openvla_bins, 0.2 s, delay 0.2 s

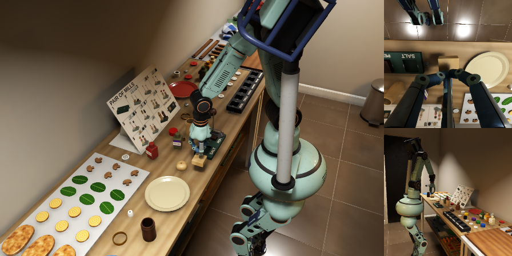R 34 96 1388, 0 78 63, -82 36 -45, 1, tips 0 -6 146, 8 5 147, -8 4 146. Base. Camera 1088, -1 -78 -63

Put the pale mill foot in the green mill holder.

135 104 157 128 128 128 1 128 128 128 128 128 128 128 128 128 128 128 128
